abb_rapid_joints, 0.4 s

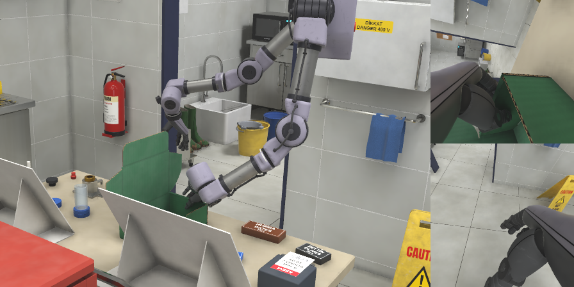R joints 36 -3 43 152 81 -35, 586 -223 131, 44 2 -90, -60 -74 -31, 96, tips 15 -12 123, 26 105 124, 5 106 125, -16 106 122, -40 102 103. L joints -1 14 53 -103 63 12, 392 195 55, 57 -23 -79, 37 93 0, 5, tips 14 -36 124, 21 -55 125, 5 -56 125, -12 -57 122, -29 -52 110. Torso joints 792. Base. Camera -20 1971 857, 18 -94 -30, -98 -20 4
T_ROB_R: MoveAbsJ [35.7,-2.7,42.6,152.0,81.0,-35.2], vmax, fine, tool0;
T_ROB_R: g_MoveTo 96.0;
T_ROB_R: Set_thumb [15.0,-12.0,123.1];
T_ROB_R: Set_index [25.9,105.4,124.4];
T_ROB_R: Set_middle [5.0,106.3,125.3];
T_ROB_R: Set_ring [-16.1,106.2,121.7];
T_ROB_R: Set_little [-39.7,102.0,103.2];
T_ROB_L: MoveAbsJ [-0.8,14.0,53.4,-102.8,63.3,11.5], vmax, fine, tool0;
T_ROB_L: g_MoveTo 4.6;
T_ROB_L: Set_thumb [14.3,-36.3,124.1];
T_ROB_L: Set_index [21.2,-55.3,125.4];
T_ROB_L: Set_middle [5.0,-56.5,125.3];
T_ROB_L: Set_ring [-11.6,-56.7,121.6];
T_ROB_L: Set_little [-29.1,-51.9,109.6];
Set_torso [791.6];
Set_base [0.0,0.0,0.0];

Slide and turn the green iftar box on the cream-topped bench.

T_ROB_R: MoveAbsJ [35.6,-2.7,42.7,152.0,81.0,-35.2], vmax, fine, tool0;
T_ROB_L: MoveAbsJ [-2.1,10.6,56.1,-101.7,50.9,20.0], vmax, fine, tool0;
T_ROB_L: g_MoveTo 0.0;
T_ROB_L: Set_thumb [17.5,-58.0,115.6];
T_ROB_L: Set_index [20.2,-44.9,120.8];
T_ROB_L: Set_middle [5.0,-51.4,123.1];
T_ROB_L: Set_ring [-11.6,-52.5,120.5];
T_ROB_L: Set_little [-29.3,-51.8,109.6];
